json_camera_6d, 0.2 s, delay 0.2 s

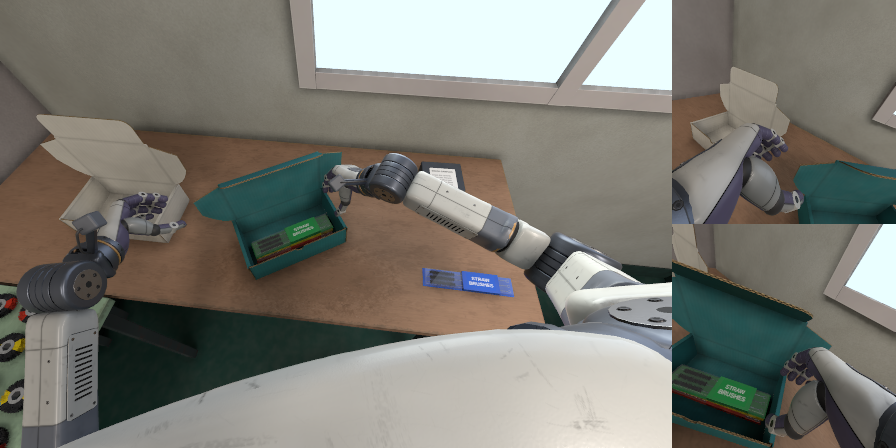R -7 -60 717, -33 55 77, -34 -83 45, 58, tips 15 10 124, 21 84 125, 4 83 125, -12 84 122, -26 82 111. L -345 -24 593, 53 -16 83, 69 66 -30, 59, tips 16 -10 125, 21 -83 126, 4 -84 126, -13 -84 122, -28 -86 109. Base. Head -14 57. Camera 718, 0 -54 -84
{"right": {"position": [-0.007, -0.060, 0.717], "rotation": [-0.883, 0.112, -0.456, -0.337, -0.827, 0.449], "gripper": 0.058, "thumb": [0.015, 0.010, 0.124], "index": [0.021, 0.084, 0.125], "middle": [0.004, 0.083, 0.125], "ring": [-0.012, 0.084, 0.122], "little": [-0.026, 0.082, 0.111]}, "left": {"position": [-0.345, -0.024, 0.593], "rotation": [0.502, -0.732, -0.461, 0.686, 0.661, -0.303], "gripper": 0.059, "thumb": [0.016, -0.010, 0.125], "index": [0.021, -0.083, 0.126], "middle": [0.004, -0.084, 0.126], "ring": [-0.013, -0.084, 0.122], "little": [-0.028, -0.086, 0.109]}, "base": [0.000, 0.000, 0.000], "head": [-0.248, 0.999]}

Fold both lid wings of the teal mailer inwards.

{"right": {"position": [0.031, -0.120, 0.713], "rotation": [-0.782, -0.095, -0.616, -0.244, -0.863, 0.442], "gripper": 0.058, "thumb": [0.015, 0.010, 0.124], "index": [0.021, 0.084, 0.125], "middle": [0.004, 0.084, 0.125], "ring": [-0.013, 0.085, 0.122], "little": [-0.027, 0.086, 0.110]}, "left": {"position": [-0.341, -0.033, 0.603], "rotation": [0.502, -0.732, -0.460, 0.687, 0.661, -0.303], "gripper": 0.059, "thumb": [0.015, -0.010, 0.125], "index": [0.022, -0.084, 0.125], "middle": [0.004, -0.084, 0.126], "ring": [-0.012, -0.084, 0.121], "little": [-0.028, -0.086, 0.109]}, "base": [0.000, 0.000, 0.000], "head": [-0.247, 0.999]}
